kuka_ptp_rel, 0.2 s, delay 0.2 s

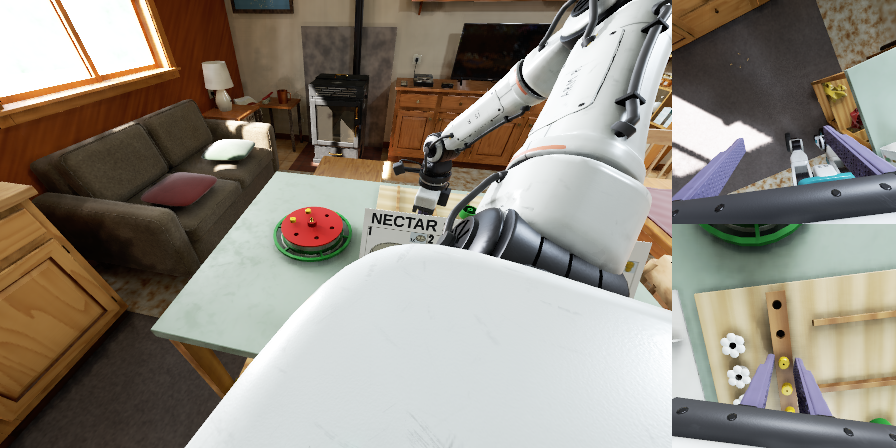R joints 19 124 -76 99 -51 41 -38, 155 -648 42, 0 0 -100, 1 -100 0, 32. L joints 145 23 -124 73 -42 100 -141, 464 177 409, 0 0 -100, 0 -100 0, 128. Torso joints 396. Base. Head -62 40. Camera 110 -75 525, 36 -68 -64, -88 -47 0

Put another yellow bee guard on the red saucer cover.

R: GRIP(0.0)
